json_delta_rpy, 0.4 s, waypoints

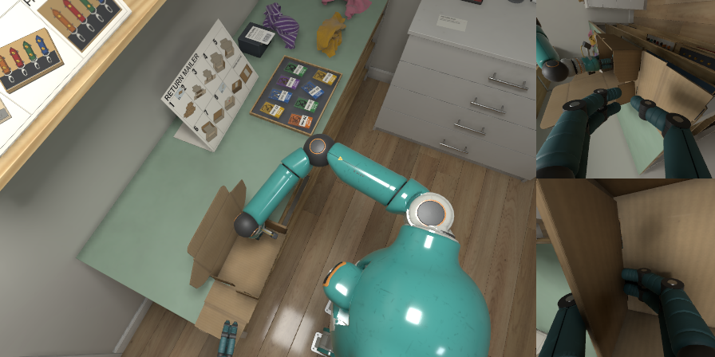R 462 -130 862, 3 -32 -95, 2 95 -32, 3, tips 0 -18 145, 12 2 140, -12 4 140. L 388 211 938, 31 -88 -36, 2 38 -92, 12, tips 0 15 145, 12 -14 146, -12 -14 146. Base. Camera 218 178 2032, 23 -37 -90, -90 -43 -5

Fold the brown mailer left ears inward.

{"right": {"position": {"x": -1.2, "y": -0.3, "z": -11.6}, "rotation": {"roll": -0.2, "pitch": 0.5, "yaw": 0.0}, "grip": 0.00, "thumb": {"thumb_x": 0.0, "thumb_y": 24.1, "thumb_z": -11.1}, "index": {"index_x": 0.0, "index_y": -0.7, "index_z": 1.1}, "middle": {"middle_x": 0.0, "middle_y": -3.3, "middle_z": 0.0}}, "left": {"position": {"x": -23.9, "y": 73.4, "z": -55.4}, "rotation": {"roll": -15.4, "pitch": 0.6, "yaw": 1.9}, "grip": 0.12, "thumb": {"thumb_x": 0.0, "thumb_y": 1.3, "thumb_z": 0.0}, "index": {"index_x": 0.0, "index_y": -1.5, "index_z": 0.0}, "middle": {"middle_x": 0.0, "middle_y": -1.7, "middle_z": 0.0}}, "base": {"forward": 0.0, "left": -0.1, "turn_left": 0.0}}
